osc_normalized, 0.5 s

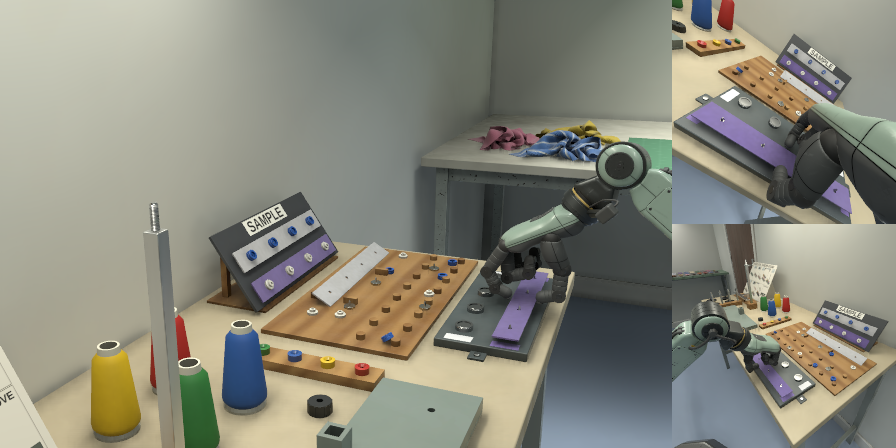R 494 -43 825, 2 7 -100, 100 -1 2, 22, tips 23 28 129, 23 83 131, 8 54 76, -13 52 67. Camera 345 1061 1272, 38 -88 -28, -92 -39 -1

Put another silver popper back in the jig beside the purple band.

[0.322, 0.114, 0.134, -0.014, -0.002, 0.129, 0.60, -0.006, 0.004, 0.000, -0.006, 0.003, 0.000, 0.000, -0.007, 0.063, 0.000, -0.018, 0.062]
